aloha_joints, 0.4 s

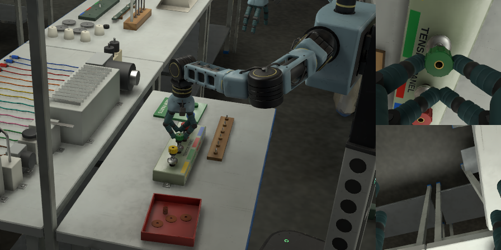R joints 112 55 -94 112 -73 98 148, 426 -204 284, 0 0 -100, 0 100 0, 112, tips 19 -66 131, 19 66 131, -19 66 131, -19 -66 131. L joints 31 86 -40 108 -96 82 52, 403 425 104, 0 0 -100, 86 51 0, 21, tips 19 19 131, 19 -19 131, -19 -4 127, -19 7 127. Torso joints 751. Base. Camera -331 1830 981, 40 -79 -47, -88 -48 6
[0.546, 1.498, -0.705, 1.891, -1.680, 1.435, 0.910, 0.19, 0.019, 0.019, 0.131, 0.019, -0.019, 0.131, -0.019, -0.004, 0.127, -0.019, 0.007, 0.127, 1.954, 0.955, -1.646, 1.947, -1.277, 1.710, 2.575, 1.00, 0.019, -0.066, 0.131, 0.019, 0.066, 0.131, -0.019, 0.066, 0.131, -0.019, -0.066, 0.131, 0.751, 0.000, 0.000, 0.000]

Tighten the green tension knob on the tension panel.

[0.505, 1.602, -0.723, 1.966, -1.630, 1.356, -0.209, 0.06, 0.019, 0.007, 0.126, 0.019, 0.002, 0.122, -0.019, 0.003, 0.123, -0.019, 0.000, 0.123, 1.954, 0.955, -1.646, 1.946, -1.277, 1.710, 2.574, 1.00, 0.019, -0.066, 0.131, 0.019, 0.066, 0.131, -0.019, 0.066, 0.131, -0.019, -0.066, 0.131, 0.751, 0.000, 0.000, 0.000]
